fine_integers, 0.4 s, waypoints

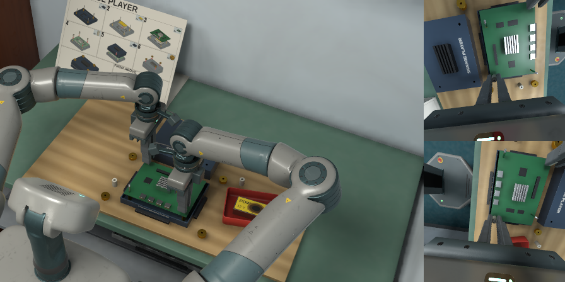R 502 -80 880, 0 0 -100, 100 2 0, 14. L 615 87 880, 0 0 -100, -100 -1 0, 14. Base. Camera -455 -482 2214, 65 23 -72, 40 -91 7
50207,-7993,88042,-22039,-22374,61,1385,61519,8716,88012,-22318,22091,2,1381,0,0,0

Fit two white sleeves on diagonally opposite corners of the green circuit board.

50213,-8000,86800,-22052,-22380,42,734,61524,8704,86770,-22382,21980,41,662,2,-13,-12
